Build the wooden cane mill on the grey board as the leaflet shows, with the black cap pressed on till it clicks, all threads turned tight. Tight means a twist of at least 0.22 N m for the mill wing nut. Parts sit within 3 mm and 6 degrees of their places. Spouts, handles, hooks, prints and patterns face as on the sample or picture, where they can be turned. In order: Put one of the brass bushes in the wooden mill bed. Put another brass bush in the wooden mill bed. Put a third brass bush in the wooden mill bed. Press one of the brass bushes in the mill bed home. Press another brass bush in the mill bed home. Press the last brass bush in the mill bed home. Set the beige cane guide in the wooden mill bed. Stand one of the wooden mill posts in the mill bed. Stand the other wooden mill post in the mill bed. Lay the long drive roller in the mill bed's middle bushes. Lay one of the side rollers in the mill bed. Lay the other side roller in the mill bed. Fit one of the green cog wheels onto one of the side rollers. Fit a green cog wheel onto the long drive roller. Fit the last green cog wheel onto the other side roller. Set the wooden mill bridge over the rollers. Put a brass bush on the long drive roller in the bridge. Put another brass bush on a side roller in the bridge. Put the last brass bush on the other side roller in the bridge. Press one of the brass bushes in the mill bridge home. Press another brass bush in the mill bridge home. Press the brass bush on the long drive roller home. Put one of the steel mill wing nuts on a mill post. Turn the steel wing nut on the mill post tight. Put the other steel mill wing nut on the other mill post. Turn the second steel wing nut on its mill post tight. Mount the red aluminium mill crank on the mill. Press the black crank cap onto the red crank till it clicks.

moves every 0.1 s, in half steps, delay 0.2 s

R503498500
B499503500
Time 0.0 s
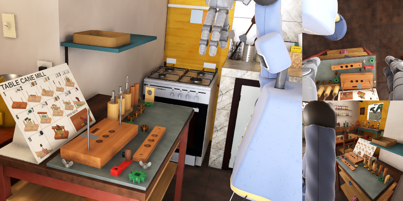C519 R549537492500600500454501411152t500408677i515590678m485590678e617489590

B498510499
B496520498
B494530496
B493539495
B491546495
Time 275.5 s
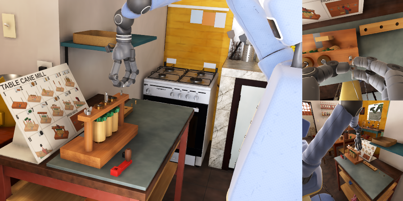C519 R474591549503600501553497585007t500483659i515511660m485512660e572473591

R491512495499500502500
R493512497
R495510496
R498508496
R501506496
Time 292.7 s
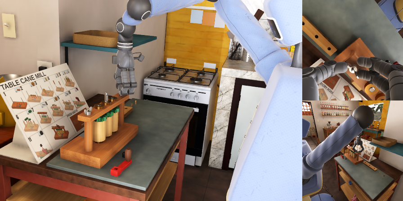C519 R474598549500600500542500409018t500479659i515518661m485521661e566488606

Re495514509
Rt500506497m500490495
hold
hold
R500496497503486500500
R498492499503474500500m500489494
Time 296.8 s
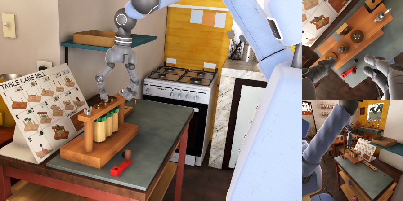C519 R471589514493600498588507548064t500450677i515536678m485537678e565472580

R509526451504442501500t500502500i500497500
R509530454504442501500t500509498i500491498m500491498
R511532452504440501500t500502500i500499500m500499500e483496463
R511534452504440501500t500511498i500494499m500494499e484496459
R509536454504442501500t500501501i500504501m500504501e480500458
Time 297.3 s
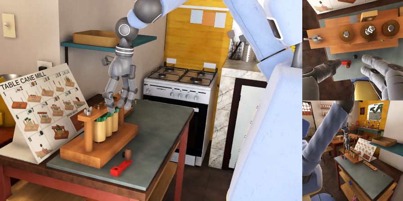C519 R474596501493600499548504587045t500463676i515530678m485530678e561470570

R508538452504442498500
R508538452504440498500t500497501
R506538454504440498500
R507536457504440498500
R505536455503440500500e479504450
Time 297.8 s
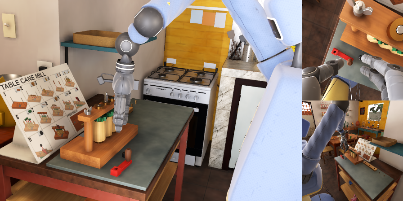C519 R476607488495600500493500600041t500468677i515531678m485531678e556469557

R502538456503440500500
R500538459504442498500
R499538460504442498500
R497538462503442497500
R496540466503444497500e470524468
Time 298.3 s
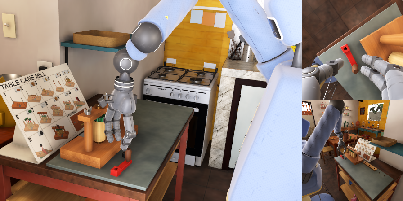C519 R477618477496600501440497580042t500467677i515531678m485531678e551470542

R499540473501456498500e458536495
R499536482500472500500e457538512
R499520492500486500500e473524511
hold
hold
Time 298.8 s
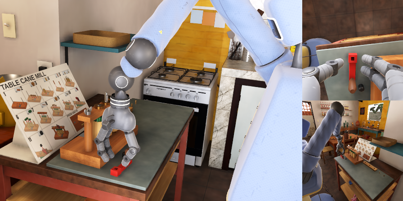C519 R476629469498600502411498546042t500467677i515531678m485532678e542477536

hold
R503518500
R503538500
R501542498
R501532498
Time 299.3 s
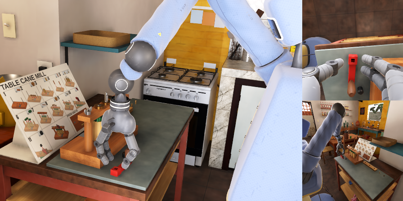C519 R477631469498600502410498544042t500467677i515531678m485532678e540479536

R503518500499500502500
hold
hold
hold
R502500501t500508500i500492500m500492500
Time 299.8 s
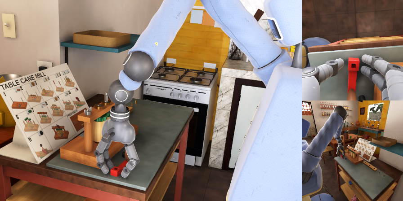C519 R477638469498600501410498544041t500467676i515531678m485532678e536482536

R502498501t500511500i500488500m500488500
Rt500512500i500488500m500488500
R501498498t500502499i500499499m500498499
Rt500507497i500496498m500495498
Rt500517493i500489495m500488495
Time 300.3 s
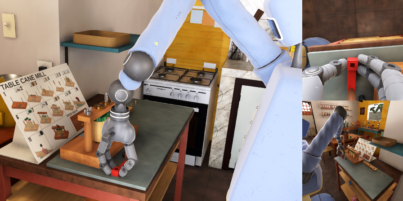C519 R476638469498600501410498544023t500476677i515521678m485522679e536482536

Rt500522490i500483493m500483493
hold
Rt500522491i500481494m500481493
hold
Rt500517494i500485495m500485495
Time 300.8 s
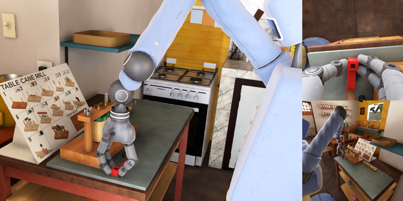C519 R476638469498600501410498544019t500479675i515521677m485521677e536482536

R501494498t500514495i500488496m500487496
R501478498t500515494
R501464498m500488496
R503472500
Rt500517493i500487495m500486495
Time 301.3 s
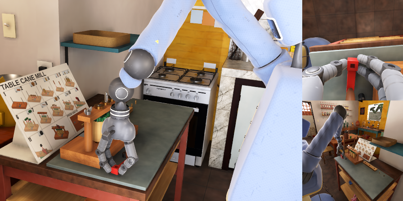C519 R476635469498600501410497544020t500478675i515520677m485521678e537481536

R501498498t500519492i500485494m500484494
Rt500521491i500483493m500482493
R500496500501504498500t500523490i500482493
R501484506500518500500
R501472511499534502500
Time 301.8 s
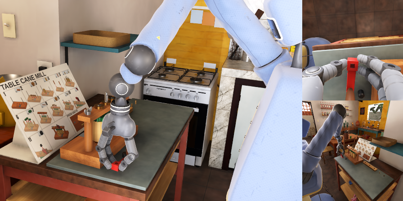C519 R476633469498600501410498544019t500478675i515520677m485520677e539480537

R501460518497550500500
R498456522497558500500e512496543
R496454525498562499500e513496541
R495456522498564499500e510500542
R494456523497564500500e509502543
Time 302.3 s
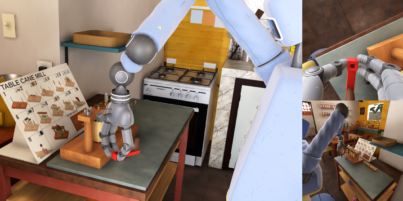C519 R476625474498600500436498577019t500478675i515520677m485520678e541479545

R493456525497564500500e509502543
R493456525497564497500e509504540
R493458525497562497500
R493458525498562499500
R493458525498564499500
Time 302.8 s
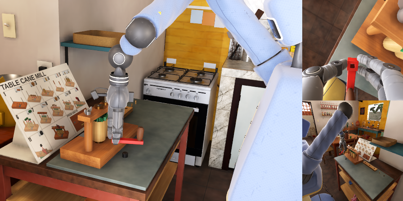C519 R474613481498600498492502600019t500478675i515520677m485521678e544479557

R493460525497564497500
R490460525497562497500
R490460525498562496500e507502523
R493460525498562496500
R491460524500562497500
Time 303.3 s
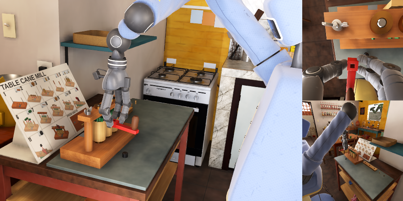C519 R471602488498600497551504586019t500478675i515520677m485520678e547480568

R490462525500564497500
R489464527497564497500
R486466527497562497500
R486468527498562496500e502508517
R486470527498562496500e500508516
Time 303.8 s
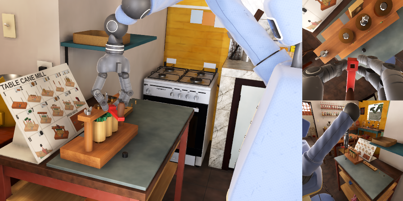C519 R468592496498600495591504541019t500478675i515520677m485520678e549482576

R483470527498562496500e499512517
R483474527498562496500e495514516
R483476527498562496500e493512515
R482476529498564496500e505498504
R483478530499562494500e511488496
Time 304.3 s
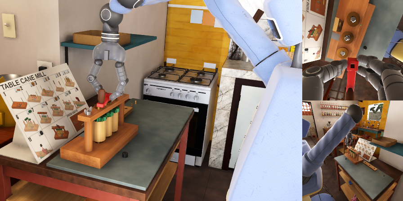C519 R463585505499600494598500483019t500478675i515520677m485520678e550484581

R486476530499562494500e506498502
R485480529498562496500e506496505
R485490529498558496500e509494502
R488498524500546497500e501502506
R493508515501534498500e493514512
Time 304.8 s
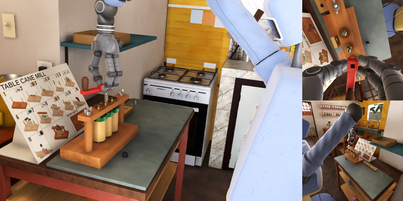C519 R458580514500600493572495430019t500478675i515520677m485520677e552483582

R498506506500518500500e492512509
hold
hold
hold
R510502500
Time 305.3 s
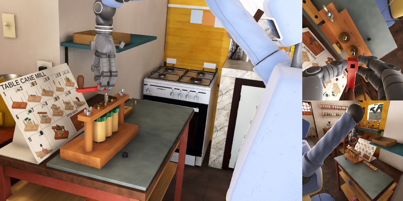C519 R457581517500600493555494417019t500478675i515520677m485520678e552484584

R521506506502498501500
R519508508
R515508504
R507506501
hold
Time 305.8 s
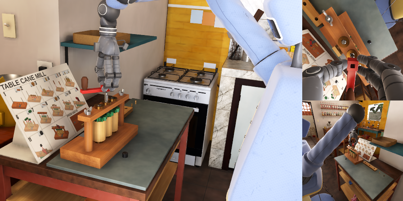C519 R460583519499600494556495417019t500478675i515520677m485520678e554484586

R501498496
hold
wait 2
R500500497
R500504497
R500508497
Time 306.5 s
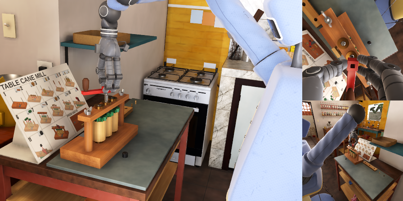C519 R461584519499600494556495417019t500478675i515520677m485520678e554484587

R501508498499500502500
R503508497
R503510497
R500510497
R500508497
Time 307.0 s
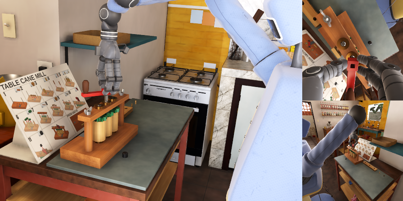C519 R461586519499600493556495417019t500478675i515520677m485520678e553486589

R500508497
R500508497
R501508496
R503508497
R501508498
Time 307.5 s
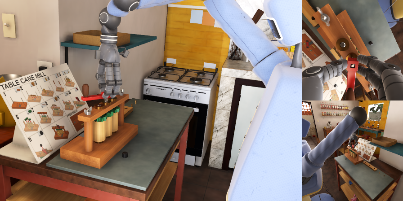C519 R461589519499600493556495417019t500478675i515520677m485520678e552488590

R500508497
R500508497
R501506498
hold
R501498496
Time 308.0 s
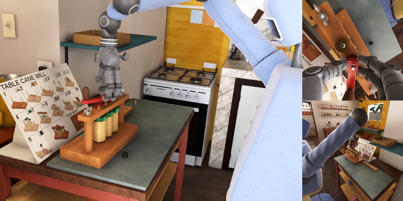C519 R461592519499600493556495417019t500478675i515520677m485521678e551489591

hold
R500498497
hold
hold
hold
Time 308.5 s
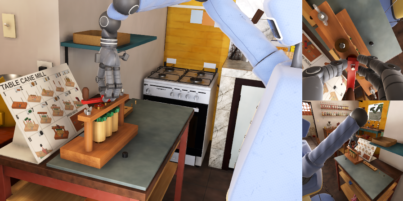C519 R461592519499600493556495417019t500479675i515520677m485521678e551489591

Rt500511496i500491497m500490497
Rt500501500i500499500m500499500
Rt500499500i500501500m500501500
Rt500498500i500502500m500503500
Rt500497500i500503500m500504500
Rt500493500i500507500m500507500
Rt500493500i500508500
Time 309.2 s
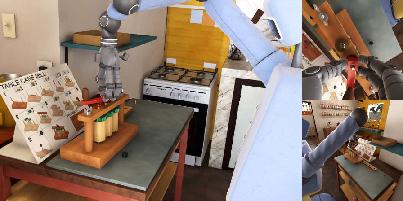C519 R461592519499600493556495417025t500476676i515522677m485523678e551489591

hold
Rt500498501i500503501m500502500
hold
R503488497m500501500
R503470497
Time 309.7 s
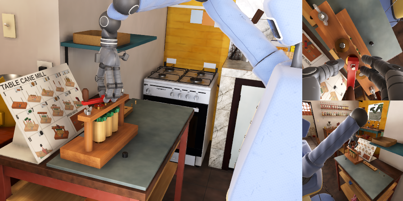C519 R461592519499600493556495417039t500469676i515530678m485530678e551489591

R515460497501508498500
R541462494504524498500e526478500
R561488485504538498500e536470500
R572524471504548498500e519488508
R567558459504550495500e487520516
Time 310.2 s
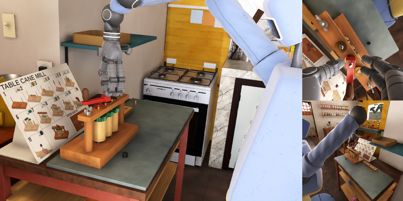C519 R465585519499600494549496413040t500468677i515531678m485530678e555485591

R548582454504546495500e459544513
R529598451501542496500e444556506
R518602455500536497500e439560502
R513600459501532498500e437562498
R511598460501530498500e438564494
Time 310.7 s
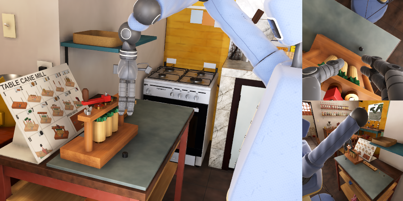C519 R480602509499600498507498400040t500468677i515531678m485530678e551490592

R509590466498524499500e447560493
R505568478500516500500
R503542490500508500500
hold
R501500498
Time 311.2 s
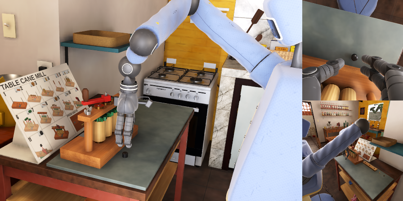C519 R482628501501600499482500402040t500468677i515531678m485530678e536505590

hold
hold
R498518496t500503499i500498499m500498499
R497536497t500509497i500493498m500493498
R497538497t500503499i500497499m500498499
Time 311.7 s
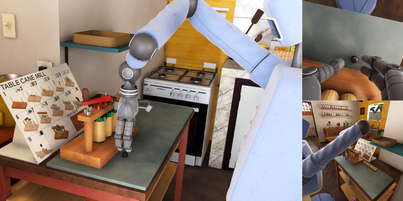C519 R482630501501600499481499402040t500468677i515531678m485530678e535507590

R500530497t500509498i500493499m500493499
R503518497t500500501i500500501m500500501
Rt500506498i500495499m500495499
Rt500495502i500503501m500503501
Rt500494502
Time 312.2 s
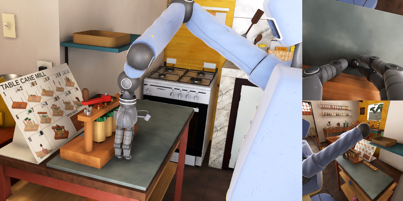C519 R482639501501600499481499402025t500477675i515524677m485524677e531513590

Rt500500502i500499501m500499501
Ri500496501
Rt500504500m500496500
Rt500505500i500495500m500496500
Rt500505500i500494500m500496501
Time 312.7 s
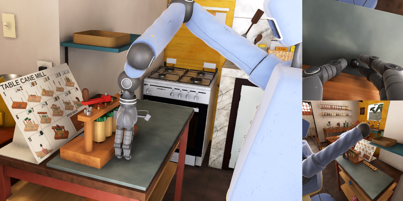C519 R482638501501600499481499402026t500475677i515524678m485524678e531512590

R501500496499500502500t500505500i500494500m500496501
Rt500506500i500494500m500495500
Rt500506500i500494500m500494500
Rt500506500i500494500m500494500
Rt500501499i500497499m500499499
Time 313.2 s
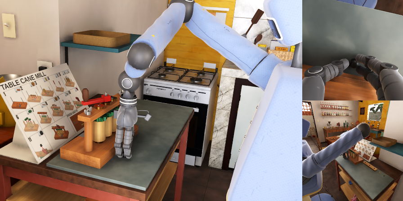C519 R482638501500600499481499402014t500480677i515516678m485518679e531512591

Rt500507497i500497498m500496498
Rt500511495i500494497m500493497
R500498497t500515494i500492496m500491496
R500480497t500513495i500492497
R501464498m500490496e514478498
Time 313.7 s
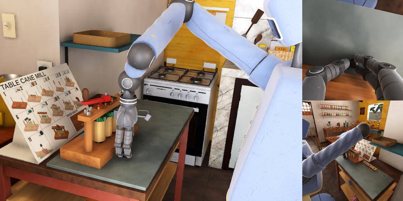C519 R482638501500600499481499402009t500482677i515513678m485516678e531512591

R503472497t500511496m500489496
hold
R500498497
hold
R501494498
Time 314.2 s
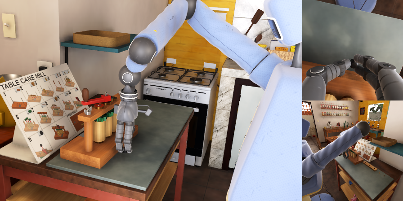C519 R482633500500600499481499402007t500484676i515512678m485516678e533509590

R499470502
R495442506
R491416511
R489404517e542452503
R483396517498500499500e545448498
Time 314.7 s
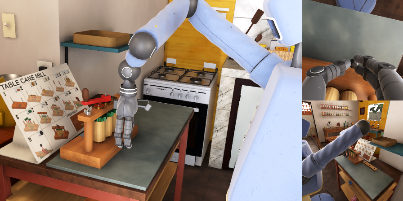C519 R481627501500600498481498402007t500484676i515512678m485516678e536506591

R479398519e541452494
R477398522e536454490
R474400523e537450483
R466406526e546434462
R456412529500502500500e539438455
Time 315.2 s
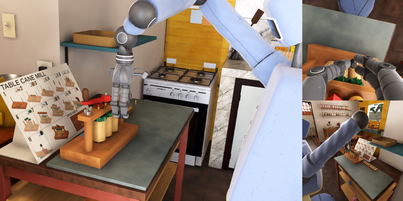C519 R476600507500600497481497402007t500484676i515512678m485516678e548492591

R445428536e517464463
R439452541500500500500e497486472
R447484534e485502483
R464508522e482510493
R482512509
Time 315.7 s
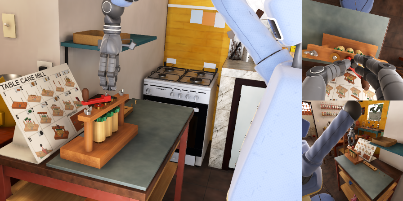C519 R463579517501600496480497402007t500484676i515512677m485516678e556479582

hold
hold
R503498497
hold
hold
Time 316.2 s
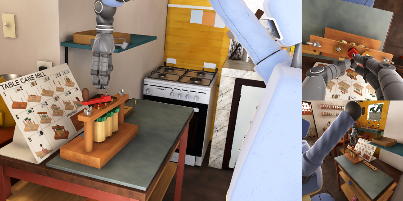C519 R458580520501600497480497402007t500484676i515512677m485516678e554480581

R500500497
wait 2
R503498497
hold
R503500497
R507502495500498500500
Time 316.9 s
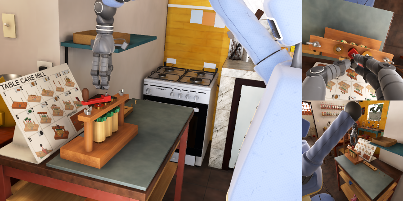C519 R458581520500600497480497402007t500484676i515512677m485516678e554481581

R509504495
R509506495
R508506496
R508506496
R508506496
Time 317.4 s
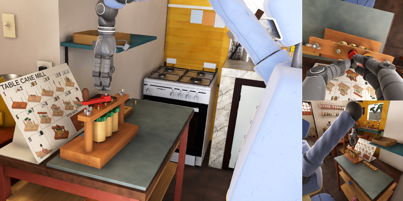C519 R460582520500600497481497402007t500484676i515512677m485516678e554481582

R507508495t500510496i500494498m500488495
R504508495
R503508497
R501508498
R501508498
